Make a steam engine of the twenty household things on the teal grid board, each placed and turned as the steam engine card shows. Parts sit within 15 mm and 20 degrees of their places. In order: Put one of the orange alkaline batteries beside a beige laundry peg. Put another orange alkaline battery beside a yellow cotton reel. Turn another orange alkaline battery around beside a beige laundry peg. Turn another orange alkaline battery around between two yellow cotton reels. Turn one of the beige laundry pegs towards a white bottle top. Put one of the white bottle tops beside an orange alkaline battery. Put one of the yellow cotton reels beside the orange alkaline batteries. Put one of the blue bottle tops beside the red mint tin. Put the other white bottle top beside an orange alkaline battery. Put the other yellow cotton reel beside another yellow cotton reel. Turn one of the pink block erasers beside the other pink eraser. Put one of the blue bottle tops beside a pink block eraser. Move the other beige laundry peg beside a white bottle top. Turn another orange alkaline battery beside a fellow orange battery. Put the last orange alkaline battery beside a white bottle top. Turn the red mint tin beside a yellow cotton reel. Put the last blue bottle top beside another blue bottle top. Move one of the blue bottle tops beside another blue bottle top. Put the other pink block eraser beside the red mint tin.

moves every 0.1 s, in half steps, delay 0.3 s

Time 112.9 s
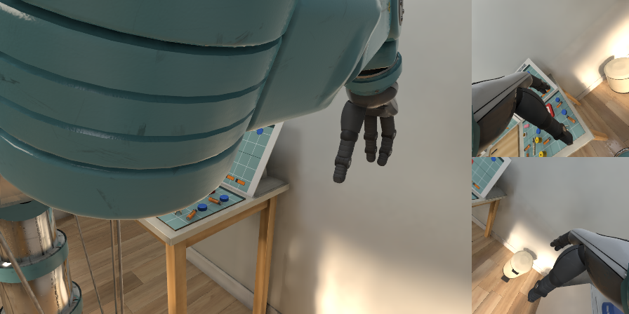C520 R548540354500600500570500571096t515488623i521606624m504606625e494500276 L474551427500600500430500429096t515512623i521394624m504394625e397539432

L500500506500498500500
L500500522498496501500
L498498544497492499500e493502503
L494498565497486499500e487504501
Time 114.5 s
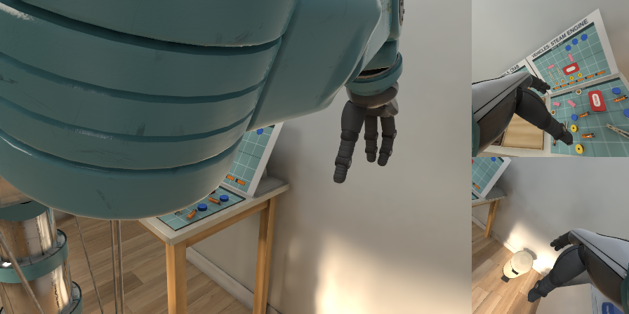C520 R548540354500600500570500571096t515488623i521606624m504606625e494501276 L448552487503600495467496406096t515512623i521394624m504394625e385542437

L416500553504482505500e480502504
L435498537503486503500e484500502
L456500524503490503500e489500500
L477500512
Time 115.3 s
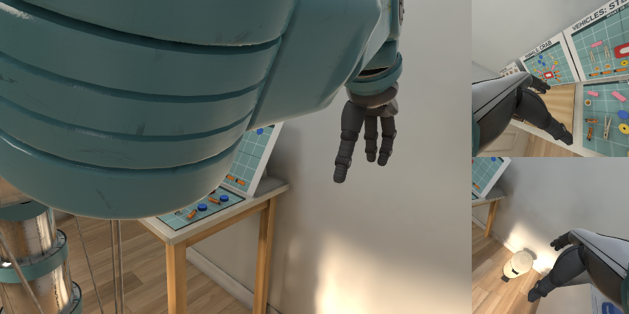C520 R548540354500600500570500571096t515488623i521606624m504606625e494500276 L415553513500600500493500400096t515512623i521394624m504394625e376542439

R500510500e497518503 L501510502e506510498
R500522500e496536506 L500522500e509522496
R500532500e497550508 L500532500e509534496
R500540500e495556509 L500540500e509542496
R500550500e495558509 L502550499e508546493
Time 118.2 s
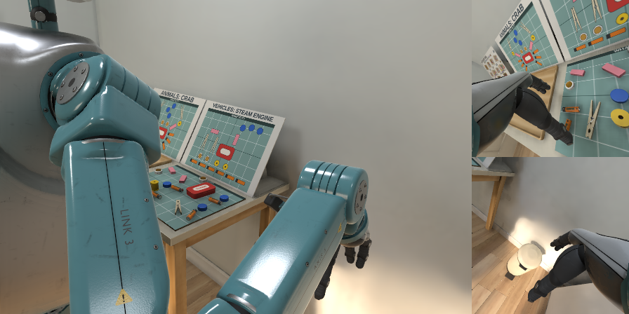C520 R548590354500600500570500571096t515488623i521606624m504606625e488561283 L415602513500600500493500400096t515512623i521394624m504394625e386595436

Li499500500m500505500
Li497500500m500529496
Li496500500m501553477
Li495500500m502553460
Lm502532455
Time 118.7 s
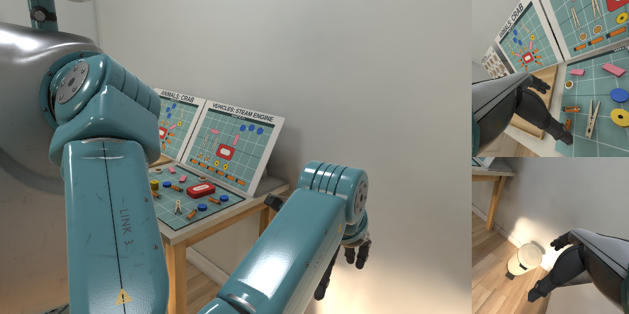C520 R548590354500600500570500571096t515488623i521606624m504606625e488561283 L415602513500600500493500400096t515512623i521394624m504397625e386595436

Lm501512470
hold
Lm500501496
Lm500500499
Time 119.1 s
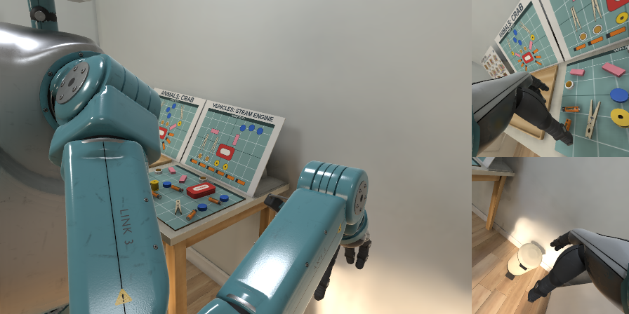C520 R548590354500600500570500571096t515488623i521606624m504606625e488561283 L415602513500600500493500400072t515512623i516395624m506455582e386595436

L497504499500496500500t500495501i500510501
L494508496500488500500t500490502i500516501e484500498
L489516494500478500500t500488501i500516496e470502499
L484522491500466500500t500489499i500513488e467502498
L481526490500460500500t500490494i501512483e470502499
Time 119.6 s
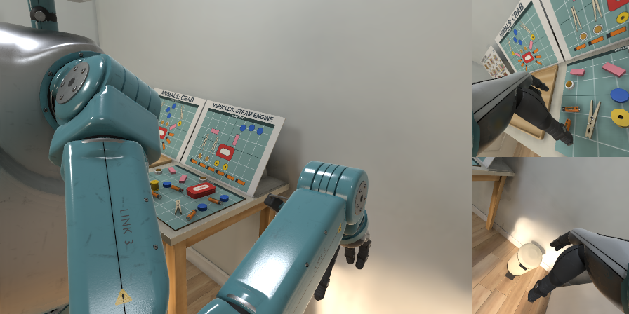C520 R548590354500600500570500571096t515488623i521606624m504606625e488561283 L415603513500600500494500400069t515511623i515397624m506457574e386595435

L480528488500458500500t500489488i501510487e470500501
L478530489500458500500t500488484i501510494e472498505
L478528489500458500500t501489487i501510499e479498506
L481524490500462500500t501488493i501505500e496500500
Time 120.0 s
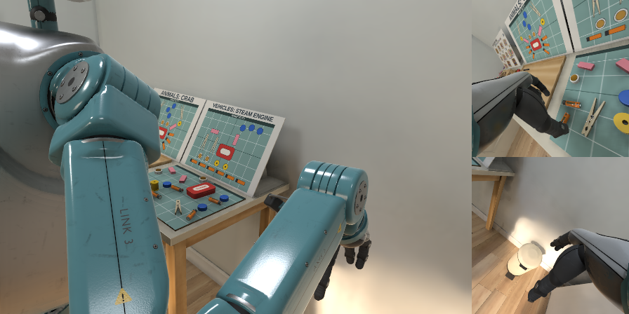C520 R548590354500600500570500571096t515488623i521606624m504606625e488561283 L412607511500600500516500401043t515496623i516419614m506457574e379595435

L486520493500472500500t501490497i501505500
L491512495500482500500t500496499
Li500502500
L500502500500498500500t500501500
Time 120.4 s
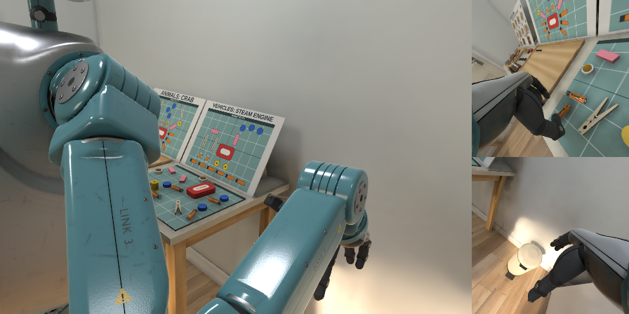C520 R548590354500600500570500571096t515488623i521606624m504606625e488561283 L407613509500600500545500411023t516482607i517431608m506457574e375595436

Lt501497500
Lt500498500
L500508500t500497499i500504499m500500499
L500526500t500499500i500501500m500499500
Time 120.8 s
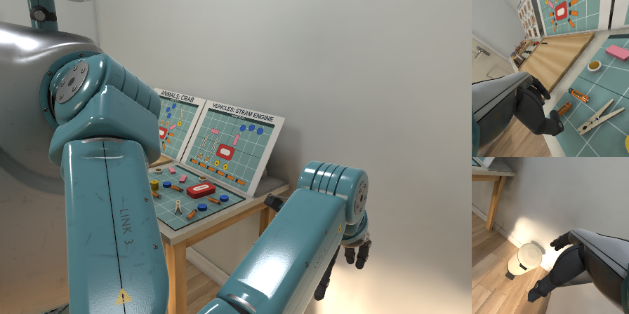C520 R548590354500600500570500571096t515488623i521606624m504606625e488561283 L406615508500600500553500415017t517477606i517433608m506457574e376595434

L500542500t500496499i500504499m500500499e487500490
L500546500t500499500i500498500m500500501e476498499
L498540501e470498506
L500530500e475498508
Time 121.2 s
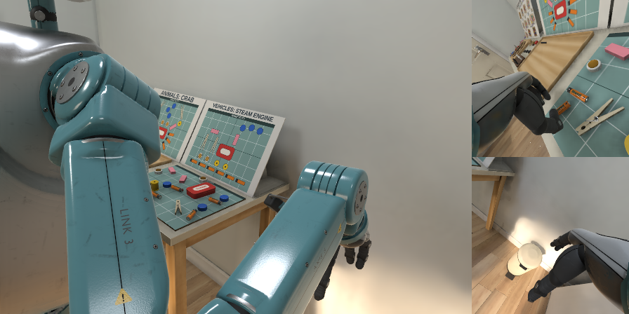C520 R548590354500600500570500571096t515488623i521606624m504606625e488561283 L406617508500600500553500415013t517474606i517435607m506457574e376595433

L500520500e481498507
L499514498e486496508
L499514498e488498507
Lt500500501
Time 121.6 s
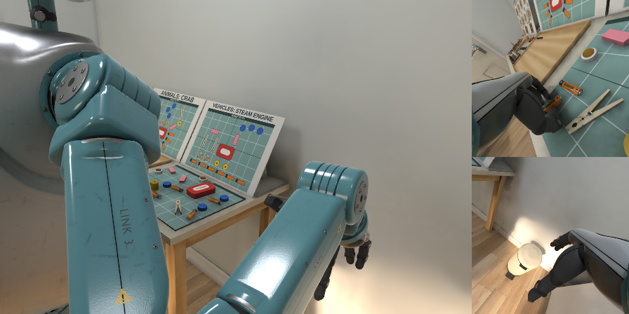C520 R548590354500600500570500571096t515488623i521606624m504606625e488561283 L406626508500600500553500415013t517473606i518433607m506457574e371595434

hold
Lt501497500i500502500m500500498
Lt501495499i501504499m500500497
L499510498m500500497
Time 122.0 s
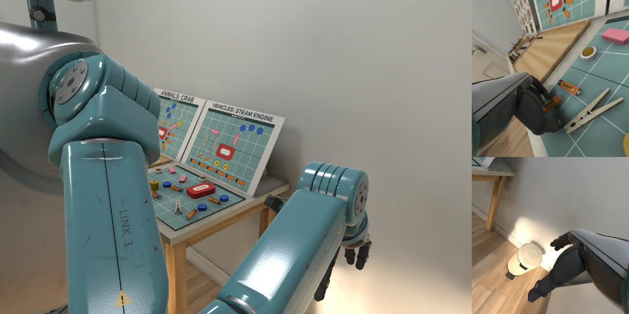C520 R548590354500600500570500571096t515488623i521606624m504606625e488561283 L406626508500600501553501415013t517473605i518433606m506457574e369595435

L499502498m500500497e492498507
L500498500t501496500i500503500m500500497e490496513
Li500503500m500500497
Lt500498500i500503500m500500497
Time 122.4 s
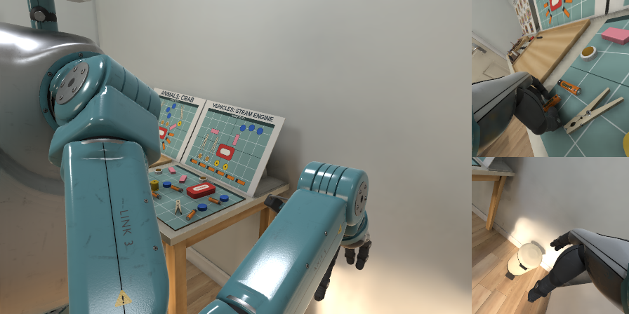C520 R548590354500600500570500571096t515488623i521606624m504606625e488561283 L406626508500600501553500415009t517470604i518435605m506456571e369595435

L500498500t500497500i500503500m500500497
Lt499502502i499499502m500500506
Lt500502502
Lt500500501i500500501m500500505
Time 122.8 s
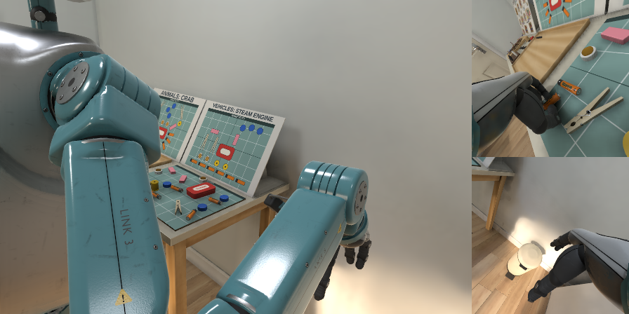C520 R548590354500600500570500571096t515488623i521606624m504606625e488561283 L406626508500600500553500415003t518466604i518438605m506456568e367594437

Lt501495498i501504499m500499498
Lt501494497i501505498m500500497
Li501505498m500500497
Lt500496499m500500497
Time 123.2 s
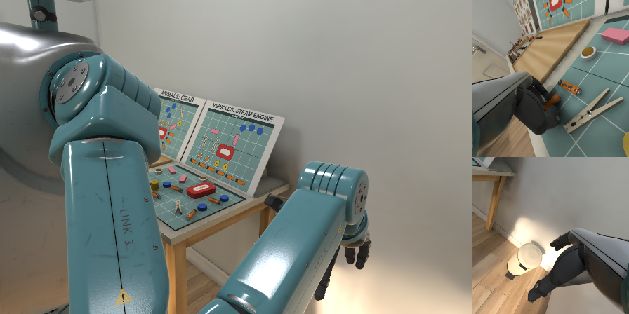C520 R548590354500600500570500571096t515488623i521606624m504606625e488561283 L406626508500600500553500415004t518467606i518438607m506457573e367594437

Lm500500497
Lm500500497
Li500505498m500500497
Lt500496498m500500497
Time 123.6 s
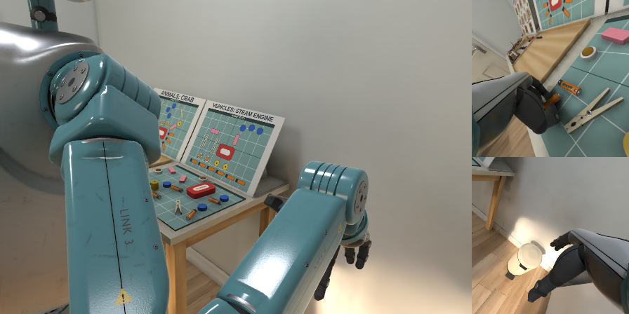C520 R548590354500600500570500571096t515488623i521606624m504606625e488561283 L406626508500600500553500415001t518464605i519440607m506456569e367594437

hold
L500494500m500499498
L500484500
L500470500
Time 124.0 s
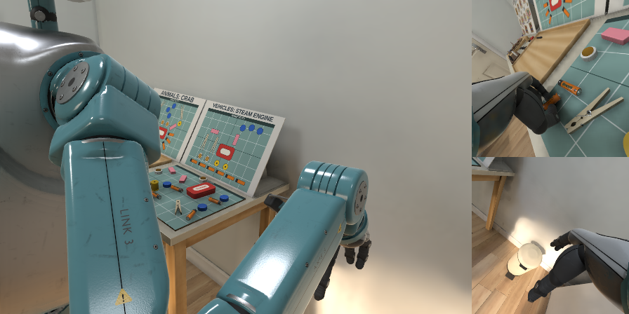C520 R548590354500600500570500571096t515488623i521606624m504606625e488561283 L406626508500600500553500415001t518464606i518440607m506456565e367594437

L500456500
L500452500500504500500
L499460498500512500500
L500472494498526501500
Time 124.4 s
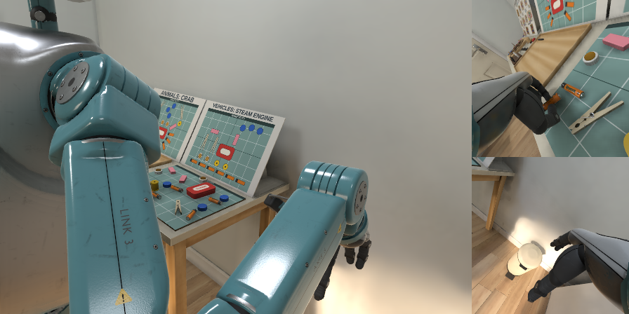C520 R548590354500600500570500571096t515488623i521606624m504606625e488561283 L406621508500600500553500415001t518464605i518440607m506455564e368594438

L501486491498542501500
L498496490500554500500e430484498
L498500490500560500500e419476498
L499502487500564500500e418470498
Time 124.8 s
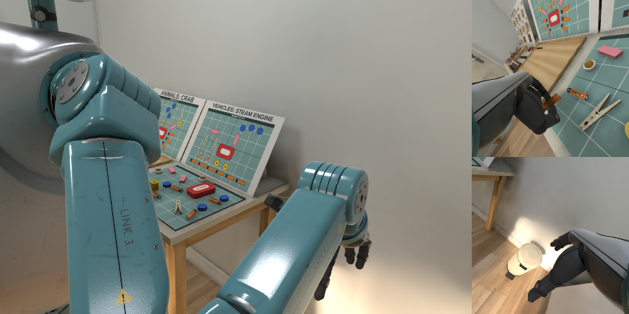C520 R548590354500600500570500571096t515488623i521606624m504606625e488561283 L406613507500600500540500408001t518464605i518440607m506455564e366593440

L499500487499566498500
L499500487499564498500
L499500487499564498500
L497504488500564500500
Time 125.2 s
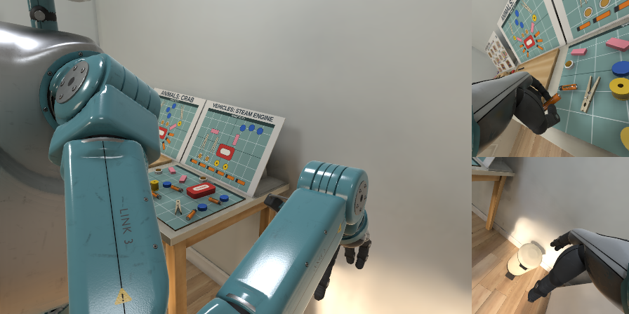C520 R548590354500600500570500571096t515488623i521606624m504606625e488561283 L406614504499600500495500400001t518464605i518440607m506455564e350589440

L498508490500560500500
L499512492499550498500
L498514494499536498500
L499512496499522498500
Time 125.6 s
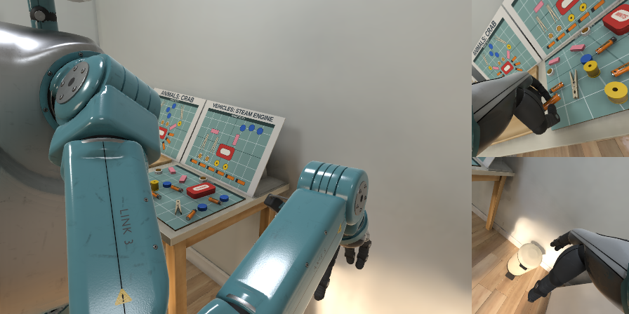C520 R548590354500600500570500571096t515488623i521606624m504606625e488561283 L406614502499600500450500414001t518464605i518440607m506455564e334579442

hold
hold
hold
L500516500
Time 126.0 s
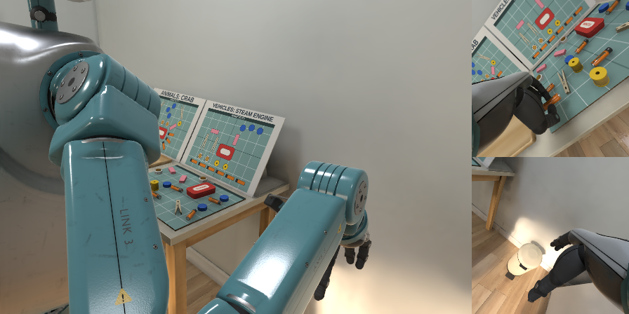C520 R548590354500600500570500571096t515488623i521606624m504606625e488561283 L405616501500600500431500428001t518464605i518440607m506455564e327572445

L500530500
L502536499
L502534499
L500526500
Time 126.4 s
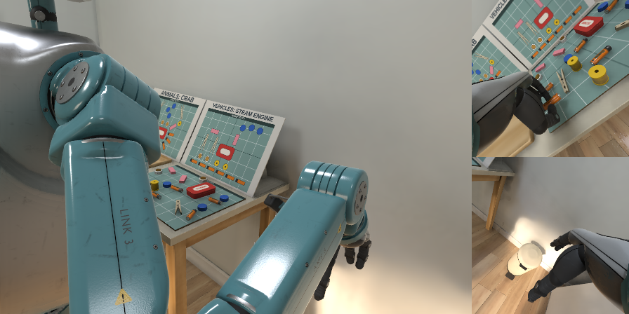C520 R548590354500600500570500571096t515488623i521606624m504606625e488561283 L405619501500600500431500428001t518464605i518440607m506455564e327572445

L500516500i501503499m500500499
L500508500t500499500i500501500m500500499
L500504500t500501500i500499500m500500501
Lt500502500m500500501
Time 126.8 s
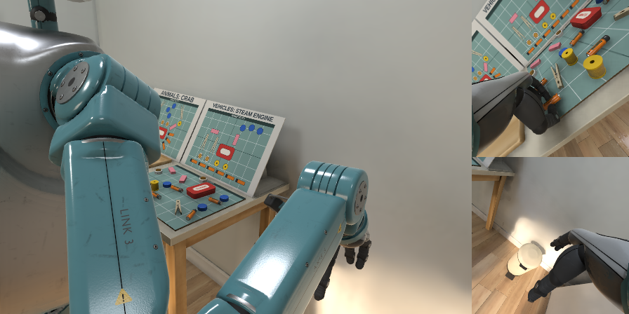C520 R548590354500600500570500571096t515488623i521606624m504606625e488561283 L406625501500600500431500428001t518464605i518440607m506455564e328574443

Lt500502501i500498500
Lt500503500i500498500
Lt500503500i499497499
Li499498500
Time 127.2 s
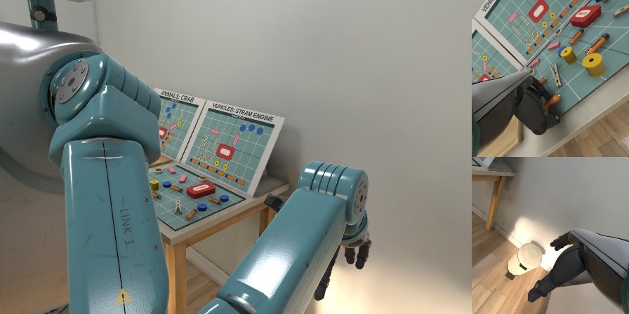C520 R548590354500600500570500571096t515488623i521606624m504606625e488561283 L406626501500600500431500428004t517466606i518439607m506455564e328574443

Lt500502500i500499500m500501503
L500498500m500500506
L500488500i500499501m500500506
L500474500t500501501m500500506
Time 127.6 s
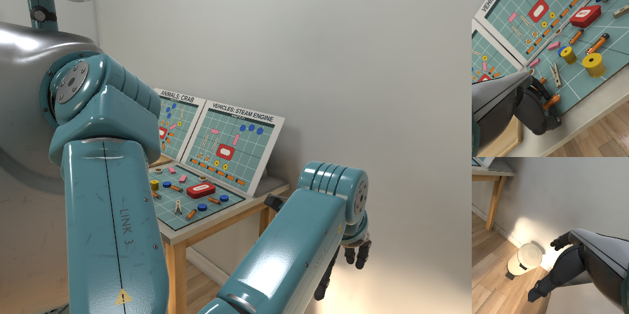C520 R548590354500600500570500571096t515488623i521606624m504606625e488561283 L406626501500600500431500428008t517469606i518436607m506455564e328574443

L500462500m500501505
L504456505t500503500i500498500
L521458530501496502500m500500502
L540466557500492500500t500502500
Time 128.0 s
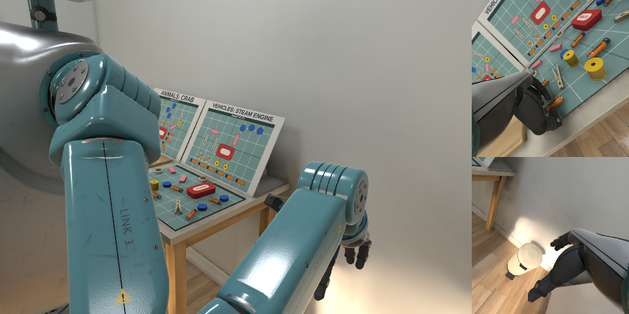C520 R548590354500600500570500571096t515488623i521606624m504606625e488561283 L406622501501600500431500428009t517470606i518435608m506456571e328573444

L550480571500490500500
L546494566500490500500
L529498540
L510500513500498500500
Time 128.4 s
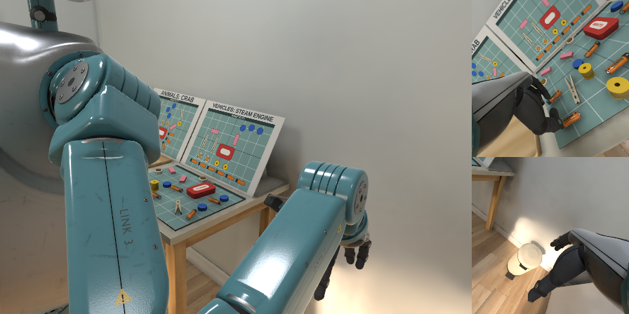C520 R548590354500600500570500571096t515488623i521606624m504606625e488561283 L411614509500600500434500425013t517473606i518433608m506456574e332573452

hold
L500500500
L502502499
L502520499
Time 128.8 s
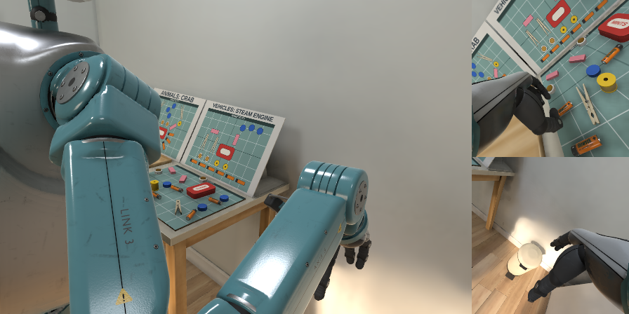C520 R548590354500600500570500571096t515488623i521606624m504606625e488561283 L416614516500600500437500423013t517473606i518433608m506456574e340576460

L502538499
L502546499
L500544500
L500534500
L499522498t500497500i500503500
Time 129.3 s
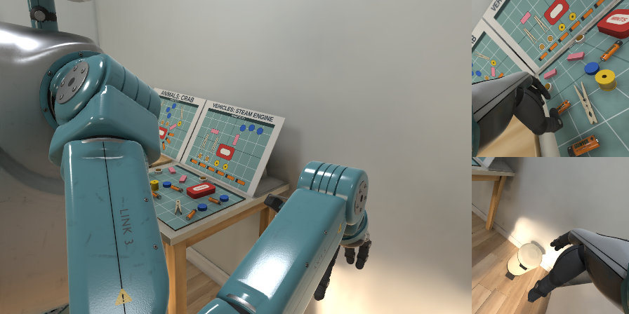C520 R548590354500600500570500571096t515488623i521606624m504606625e488561283 L417618516500600500436500423013t517473606i518433608m506456574e340577458

L500512500t500495500i500505500
hold
L500502500t500497500i500505500
Li500505500
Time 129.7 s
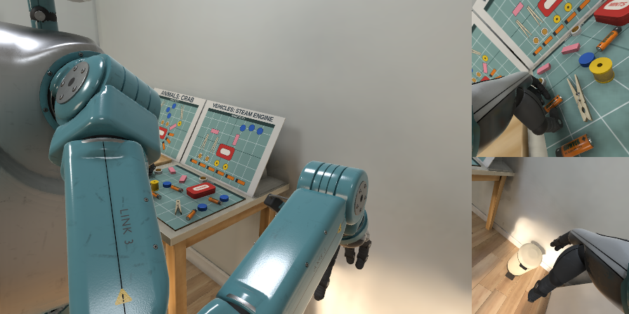C520 R548590354500600500570500571096t515488623i521606624m504606625e488561283 L417625516500600500436500423012t517473607i518434608m506456574e341579456

Lt500499500
Lt500498500i500505500
Lt500501500i500501500
Lt500499499i500502499m500500499
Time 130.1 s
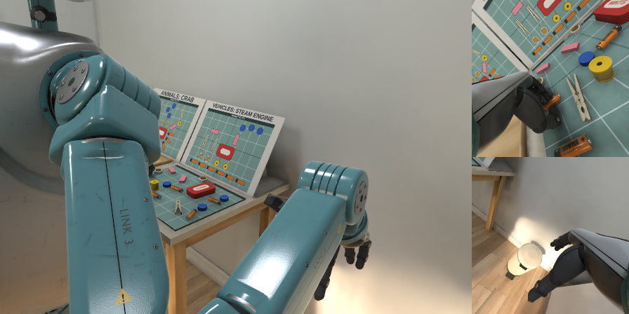C520 R548590354500600500570500571096t515488623i521606624m504606625e488561283 L417626516500600500436500423005t518468607i518439608m506456574e341579456

L497500499t501496497i501504497m500500497
L499490498t501495497i501505497
L500474500t501494498i501506498m500500497
L501458502m500500497
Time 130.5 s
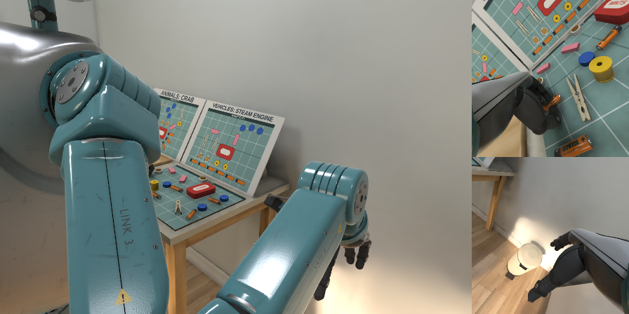C520 R548590354500600500570500571096t515488623i521606624m504606625e488561283 L417626516500600500437500423004t517468607i518441608m506456574e341579456

L500452494t500495498m500500497
L500456451500504500500m500500497
L499468406500508500500m500500497
L499494384500512500500
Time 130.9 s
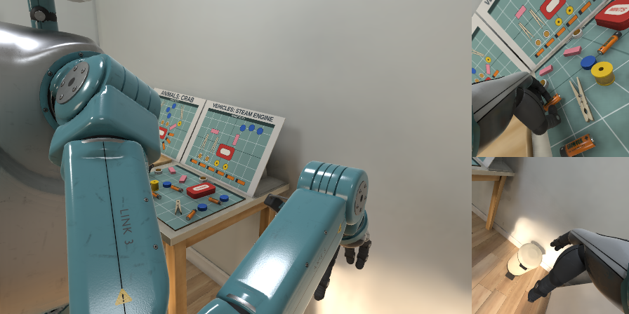C520 R548590354500600500570500571096t515488623i521606624m504606625e488561283 L417621516500600500437500423002t518467606i518442607m506456570e340578457

L499514389500510500500m500500497
L500514431498506501500
L501506476
Lm500499498
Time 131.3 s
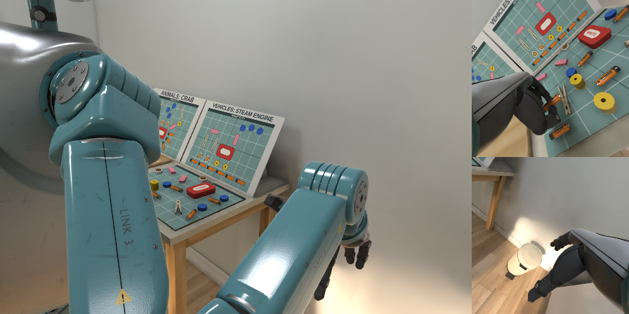C520 R548590354500600500570500571096t515488623i521606624m504606625e488561283 L416614499500600501432501426002t518466606i518442608m506456567e335577450

hold
L500502500
L500514500
L500528500
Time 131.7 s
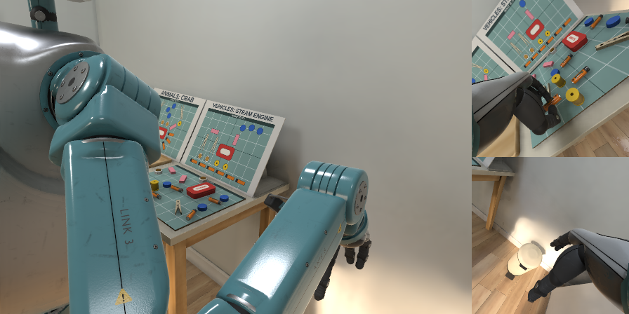C520 R548590354500600500570500571096t515488623i521606624m504606625e488561283 L417616490500600500431500428002t518466606i518442608m507456564e333577445

L500534500
L500534500
L500526500
L500518500t500496498i501504498
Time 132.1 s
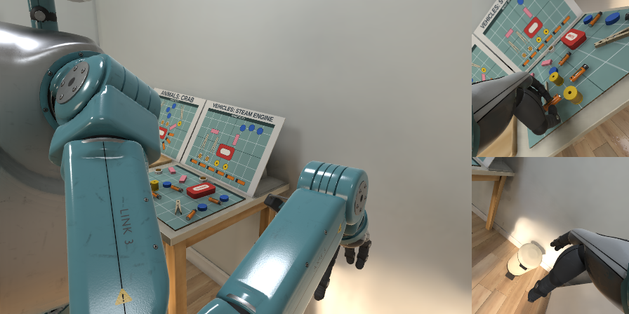C520 R548590354500600500570500571096t515488623i521606624m504606625e488561283 L417619490500600500431500428002t518466606i518442608m506455563e333578444

L500510500t500499499i500502499
Lt500501500i500499500
Lt500502500
Lt500503500i500498500
